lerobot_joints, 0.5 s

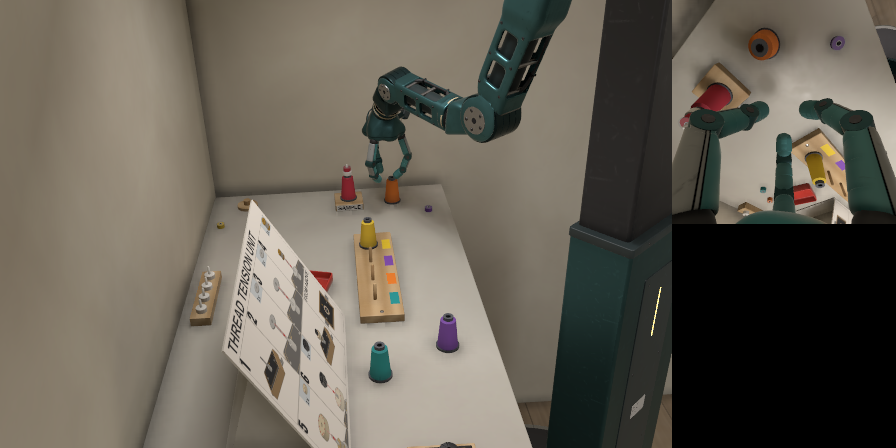R joints 4 13 84 -11 -59 -162, 523 -45 112, 0 1 -100, -94 33 1, 38, tips 0 -27 152, 24 14 153, -24 14 153. Torso joints 835. Base. Camera -592 1023 822, 68 -55 -48, -66 -75 -6
{"j1.pos": 3.7, "j2.pos": 13.4, "j3.pos": 83.9, "j4.pos": -11.1, "j5.pos": -59.1, "j6.pos": -162.0, "grip.pos": 25, "thumb_x.pos": 0.0, "thumb_y.pos": -26.8, "thumb_z.pos": 152.0, "index_x.pos": 23.7, "index_y.pos": 13.7, "index_z.pos": 152.8, "middle_x.pos": -23.5, "middle_y.pos": 13.6, "middle_z.pos": 152.7, "t1.pos": 834.5, "forward.pos": 0.0, "left.pos": 0.0, "turn_left.pos": 0.0}

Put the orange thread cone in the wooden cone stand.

{"j1.pos": 9.9, "j2.pos": 22.5, "j3.pos": 66.4, "j4.pos": -13.6, "j5.pos": -50.8, "j6.pos": -158.4, "grip.pos": 26, "thumb_x.pos": 0.0, "thumb_y.pos": -26.8, "thumb_z.pos": 151.9, "index_x.pos": 23.8, "index_y.pos": 13.2, "index_z.pos": 152.9, "middle_x.pos": -24.0, "middle_y.pos": 13.3, "middle_z.pos": 152.8, "t1.pos": 834.5, "forward.pos": 0.0, "left.pos": 0.0, "turn_left.pos": 0.0}
